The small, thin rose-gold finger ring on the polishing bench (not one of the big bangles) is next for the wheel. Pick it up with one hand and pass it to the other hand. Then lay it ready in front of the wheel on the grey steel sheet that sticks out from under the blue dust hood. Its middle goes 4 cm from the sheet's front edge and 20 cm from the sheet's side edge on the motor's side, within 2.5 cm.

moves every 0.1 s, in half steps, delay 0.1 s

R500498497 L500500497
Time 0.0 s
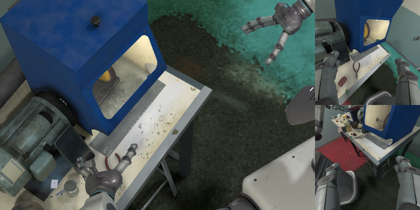C561 R565828485424552462465515592126t500425646i512574647m488574647e671845448 L456818388497549587594472519126t500575645i512426647m488426647e494856281

R501498498 L501500498
hold
hold
hold
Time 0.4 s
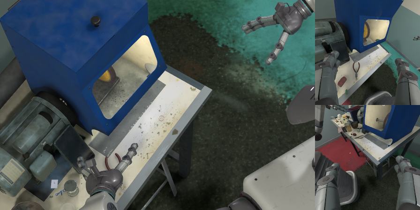C561 R566828485423552462465515592126t500425646i512574647m488574647e671845448 L456818388498550587594472519126t500575645i512426647m488426647e494856281

hold
hold
hold
hold
hold
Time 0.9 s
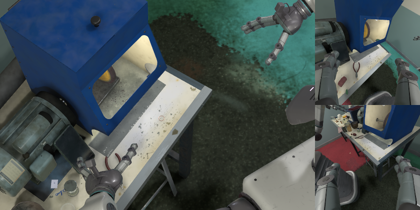C561 R565828485423552462465515592126t500425646i512574647m488574647e671845448 L456818388498550587594472519126t500575645i512426647m488426647e494856281

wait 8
R497498493 Lt500499500i500501500m500501500
R490496483503498500500t500506500i500494500m500494500 L501498498t500494500i500506500m500506500
R481498472508496499500t500512500i500489500m500489500 L502498501t500488500i500512500m500512500
R471502465516492499500t500511500i500489500m500489500 L503498502501500498500t500489500i500511500m500511500
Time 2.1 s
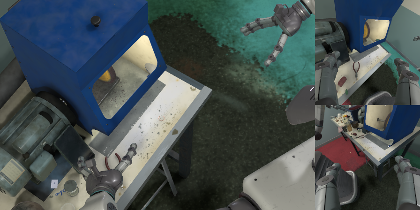C561 R564828482424553462463513592119t500431646i512567647m488567647e670845448 L456818388498550587594472519119t500569646i512433647m488433647e493856281

R461506462522488496500t500509499i500490499m500490499 L505498503t500491500i500511500m500511500
R455510463526484494500t500507500i500489500m500489500 L505500503501500498500t500493500i500511500m500511500
R452514463529482494500t500506500i500489500m500489500 L505502506502500497500t500494500i500511500m500511500
R453518466531480495500t500506500i500488500m500488500 L505502506t500494500i500511500m500511500
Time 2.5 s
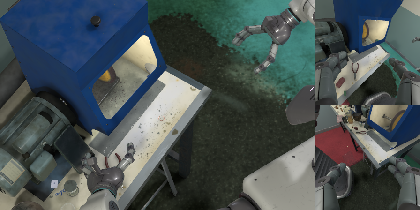C561 R555831475430562465453498588094t500442646i512554647m488554647e665844451 L457818390498549587594470518094t500558646i512447647m488447647e493856282

R456518469531480495500t500506500i500489498m500489498 L507502507502502497500t500494499i500511497m500511497
R458518473529480494500t500507500i500489493m500489493 L507504507502502497500t500493500i500511493m500511493
R457518474529478494500t500508500i500488487m500488487 L507504507503502495500t500492500i500512487m500512487
R457518477527478493500t500509497i500488486m500488486 L507506507502502494500t500491498i500512487m500512487
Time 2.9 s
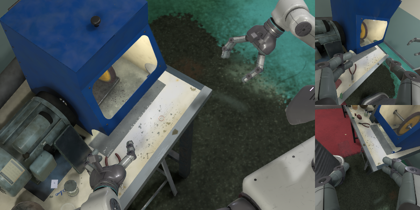C561 R546836469438573469439481577070t500450646i512538640m488538640e657843455 L459819393501547588593468517070t500550646i512462640m488462640e493857283

R457518477527476493500t500509494i500489491m500489491 L507506507502500494500t500491494i500511491m500511491
R457520477527476493500t500509491i500489496m500489496 L509508509503500492500t500491491i500510496m500510496
R459520478526476491500t500510488i500490499m500490499 L509508509505502493500t500490487i500509498m500509498
R461520479524474490500t500511489i500494499m500494499 L509508509505502493500t500489489i500506499m500506499
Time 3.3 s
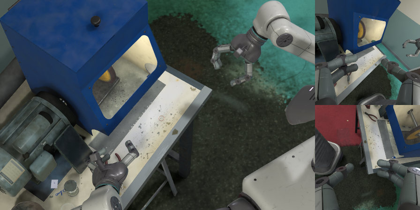C561 R536841464449582475424471558041t500465634i512523631m488523631e648841458 L461820395504545589591462515041t500535634i512476631m488476631e495858283

R460520481524474490500t500509493i500496500m500496500 L509508509502502494500t500491493i500504500m500504500
R460520481523474492500t500507497i500498500m500498500 L507510507502502494500t500493497
R461520482521472491500t500505500 L505508506503502492500t500495499
R460518481521472491500t500505500 L508508506503502492500t500495500
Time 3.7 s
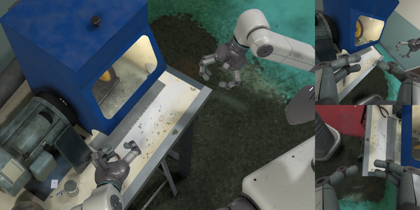C561 R529846461459589479413468538030t500473629i512521631m488521631e637838461 L463822398507544590590458513031t500527629i512479631m488479631e496859284

R460518481520472490500t500504500 L507508507502502494500t500496500i500501499m500501499
R458522483520472490500t500505499i500497499m500497499 L505508506502502494500t500495499i500502499m500502499
R459522485520470490500t500501500i500499500m500499500 L504508505503500495500t500500501i500501500m500501500
R460522484518470488500t500501500i500501500m500501500 L505508503503500495500t500500501i500499501m500499501
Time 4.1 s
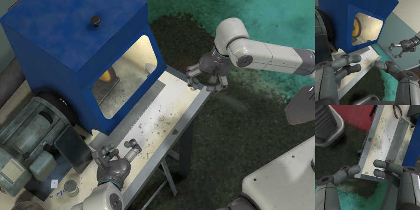C561 R519851458471595486404472510024t500478629i512519630m488519630e625835462 L464824400510541590588454512025t500522629i512480630m488480630e497860285

R460522484517470487500 L507506505501502496500
R457524484517470487500i500501500m500501500 L505506503501502496500i500499500m500499500
R456526486517470487500 L503506502502502494500
R456528486515470486500 L503506502
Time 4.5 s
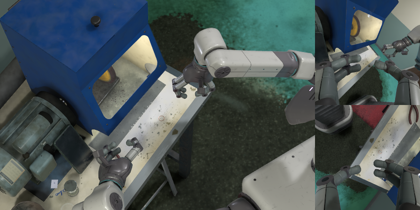C561 R511856456482598491403481488025t500478629i512520631m488520631e613830462 L465826401512541591586451510027t500523630i512479631m488479631e498861286

R456528486512470487500 L505504503502500497500
R453532486512470487500 L506504502502500497500
R452536488510470485500 L504504501502502497500
R452540488509472487500 L502504501502502497500
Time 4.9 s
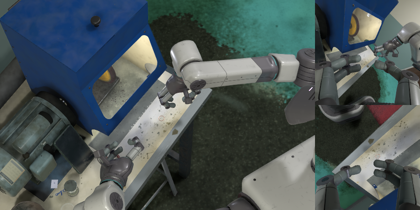C561 R502864453494600497407493465025t500478629i512520631m488520631e599825458 L467827403514539591585448509027t500523630i512479631m488479631e499862286

R453542491507478490500 L502504501
R460542494505486493500 L502504501500500497500
R471538496 L503502500501500496500
R480534498502498501500 L503502500
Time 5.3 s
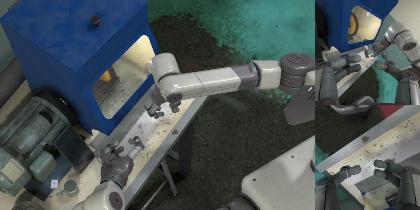C561 R493874452500600500411500454025t500478629i512520631m488520631e589823452 L467828404515538591584446509027t500523630i512479631m488479631e500862287

R486530500
R490522500 L501502498501502498500
R494514498
R497506498
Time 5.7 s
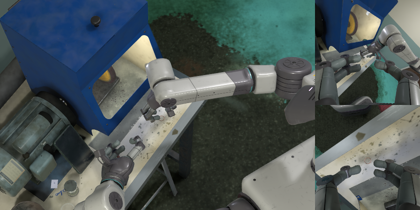C561 R491878453500600500411500454025t500478629i512520631m488520631e587825450 L467828404516538591583445508027t500523630i512479631m488479631e500862287

hold
R500500497
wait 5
R501496496 L499498494
hold
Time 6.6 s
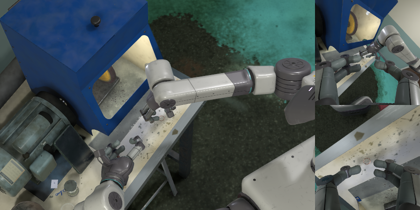C561 R490879453500600500411500454025t500478629i512520631m488520631e587825449 L467828404516538591583445508027t500523630i512479631m488479631e500862287

hold
hold
R501508498
R503518500
R503526500
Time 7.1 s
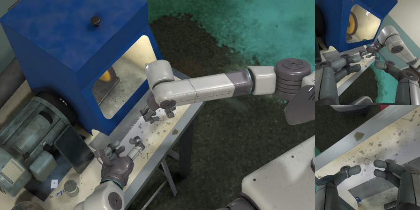C561 R491881453500600500411500454025t500478629i512520631m488520631e587825449 L467828404516538591583445508027t500523630i512479631m488479631e500862287

R501526498
R500524497
R501518498
R501514498
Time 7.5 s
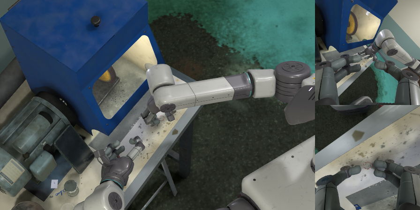C561 R491886453500600500411500454025t500478629i512520631m488520631e588827448 L467828404516538591583445508027t500523630i512479631m488479631e500862287

R501508498
hold
R501502496
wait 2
Rt500505500i500496500m500495500
hold
